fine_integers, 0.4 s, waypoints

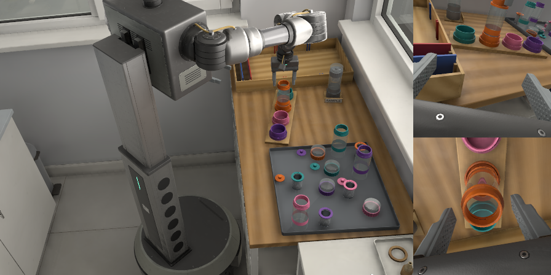R 532 -172 161, 0 0 -100, -72 69 0, 71. L 447 123 113, 38 -91 -17, -92 -39 0, 110. Base. Camera -691 -1180 1305, 45 59 -68, 74 -67 -9
53190,-17198,16068,-12331,28868,-33,7095,44697,12334,11273,16492,-10925,13811,11000,0,0,0

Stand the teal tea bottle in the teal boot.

52291,-22264,21387,-12342,28892,-28,7095,44670,12341,11284,16492,-10925,13813,11000,-7,-1,-2
